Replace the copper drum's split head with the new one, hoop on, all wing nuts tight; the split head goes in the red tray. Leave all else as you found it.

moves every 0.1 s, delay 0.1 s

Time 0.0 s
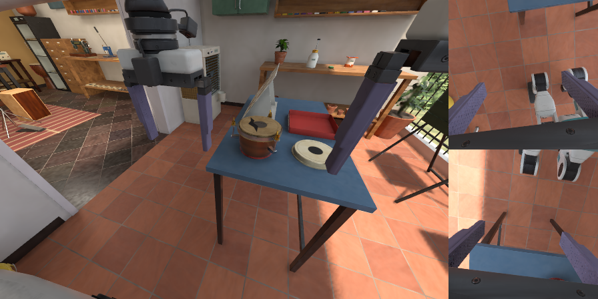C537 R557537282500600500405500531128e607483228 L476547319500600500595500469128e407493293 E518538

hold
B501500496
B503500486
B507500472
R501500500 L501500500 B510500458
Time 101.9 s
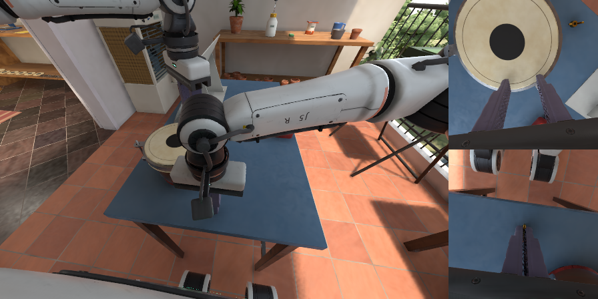C546 R495595289500600500401500514003e570516291 L481565338500600500440500580045e419498296 E508546

L495500507
L492500512
L495500516
L501501517
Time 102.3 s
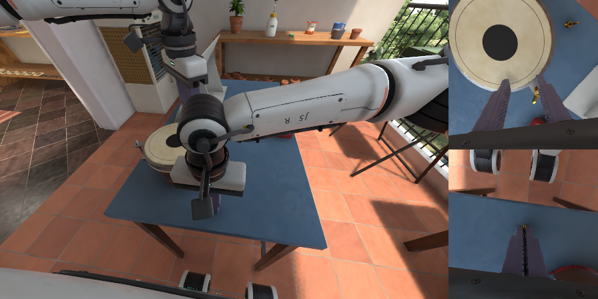C546 R495595289500600500401500514003e570516291 L479564343500600500440500580045e419499297 E508546

L508501514
L511500511
L514500511
L516500510
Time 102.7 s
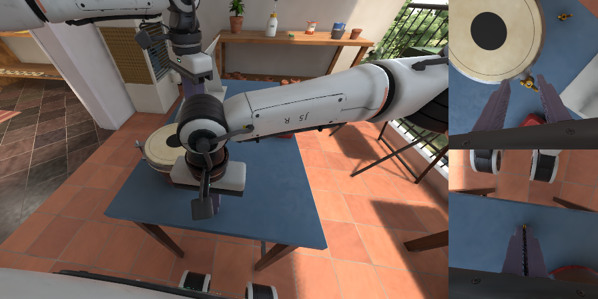C546 R496595289500600500401500514003e570516291 L482565347499600499440500580045e424500299 E508546

L516500505
L516500498
L515500492
L512500487
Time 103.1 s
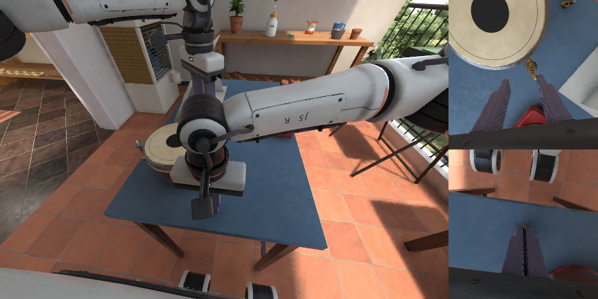C546 R496595289500600500401500514003e570516291 L489565348499600500440500580045e431500301 E508546

L506500484
L500500483
L493500486
L489500489
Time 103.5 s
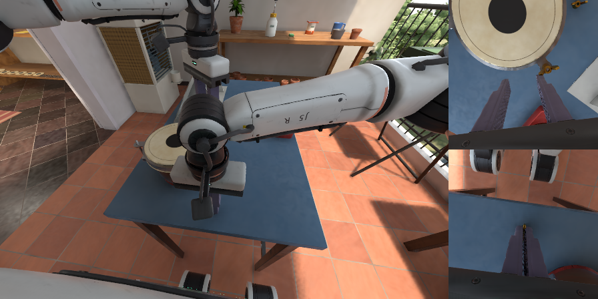C546 R495595289500600500401500514003e570516291 L490565342500600501440499580045e429499300 E508546

L486500489e484495493
L484500489
L483500495
L484500501
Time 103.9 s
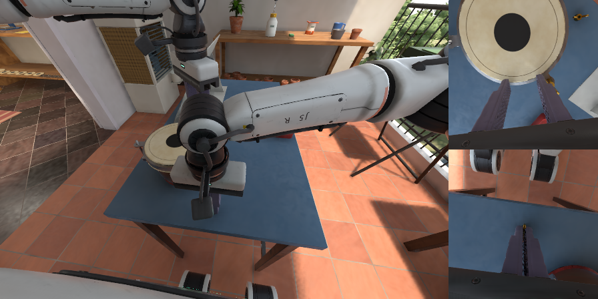C546 R495595289500600500401500514003e570516291 L485565338500600501440500580045e422497297 E508546

L486500501
L488500500
L486500511
L487500523
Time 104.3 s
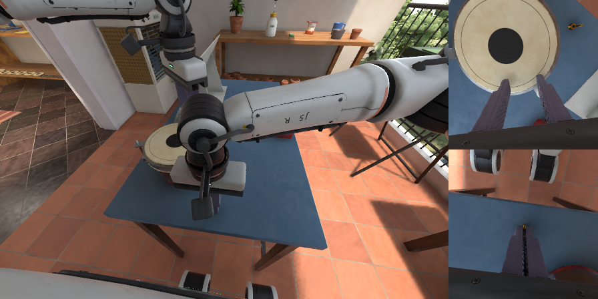C546 R495595289500600500401500514003e570516291 L479565339500600500440500580045e417498296 E508546

L501501526
L516501523
L515500514
hold
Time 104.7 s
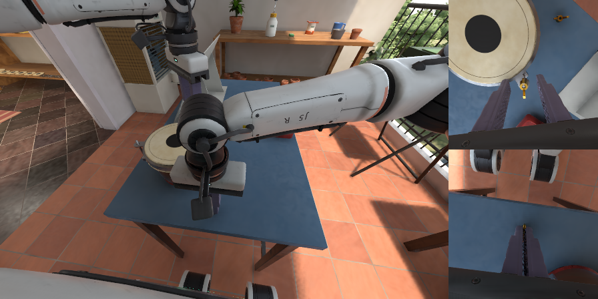C546 R495595289500600500401500514003e570516291 L480565349500600499440500580045e424500300 E508546

hold
hold
L500500500500505500500
L500500500500508500500
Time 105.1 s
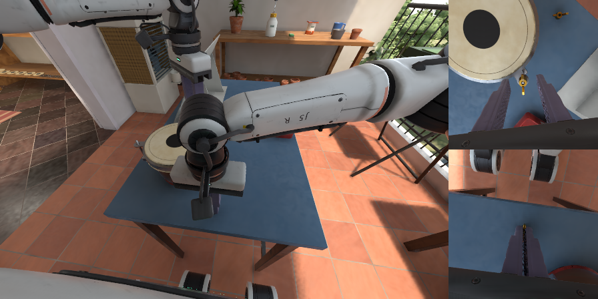C546 R495595289500600500401500514003e570516291 L481565349500600500441500580045e424500300 E508546

L500500500500506500460
L500500500500502500460
L500500500500500500460
L500500500500500499460
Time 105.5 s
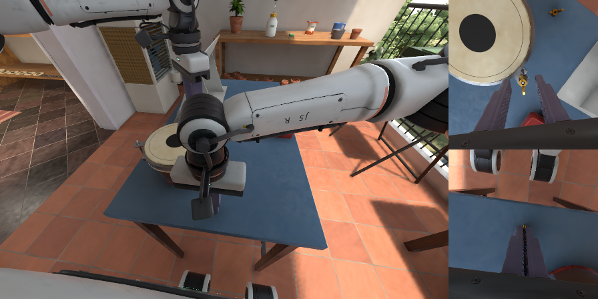C546 R495595289500600500401500514003e570516291 L481565349500600500447500584030e424501300 E508546

hold
hold
L500500500500511500500
L500500500500533500500
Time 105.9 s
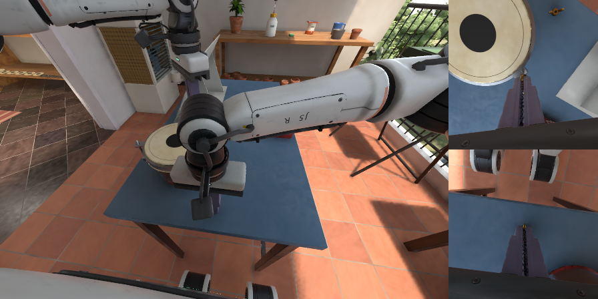C546 R495595289500600500401500514003e570516291 L481565349500600500452500588003e424501300 E508546

L500500500500548500500e498504501
L500500500500553500500
L500500500500553500500
L500500500500553500500
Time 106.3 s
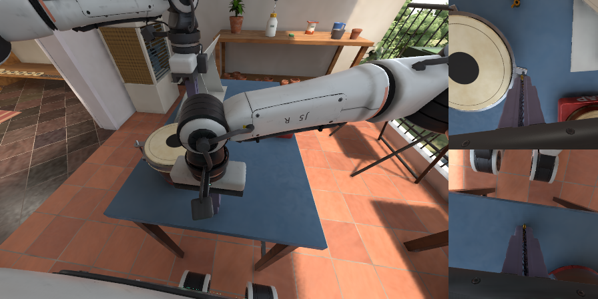C546 R495595289500600500401500514003e570516291 L481565349500600500516500599003e423503301 E508546

L500500500500547500500
L500500500500537500500
L500500500500529500500
L500500500500527500500e500500500
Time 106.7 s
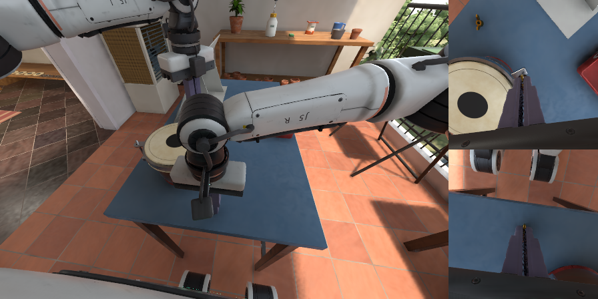C546 R495595289500600500401500514003e570516291 L481565349500600500572500570003e423506302 E508546

L500500500500526500500
L500500500500526500500
L500500500500527500500
L500500500500527500500
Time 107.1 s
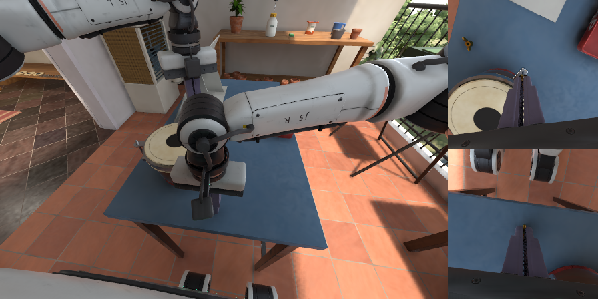C546 R495595289500600500401500514003e570516291 L481565349500600500593500537003e423507302 E508546

L500500500500523500500
L500500499500516500500
L500500499500511500500
L500500499500510500500
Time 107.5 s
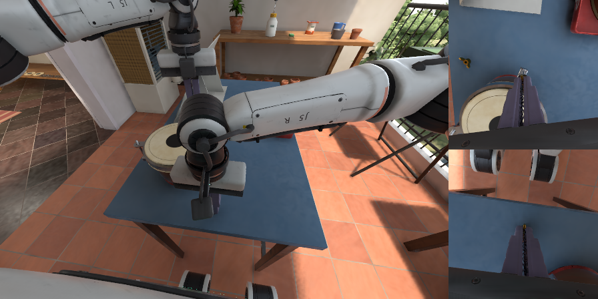C546 R495595289500600500401500514003e570516291 L481565349500600500600500509003e423508303 E508546

L500500500500499500500
hold
hold
hold
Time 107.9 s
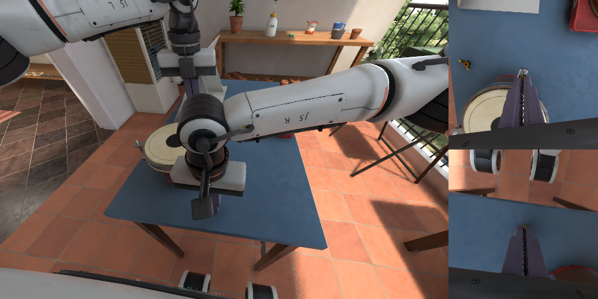C546 R495595289500600500401500514003e570516291 L481565349500600500600500508003e423508303 E508546

hold
L500500500500499500540
L500500500500499500540
L500500500500499500540
L500500500500499500540
L500500500500499500540
L500500500500499500521
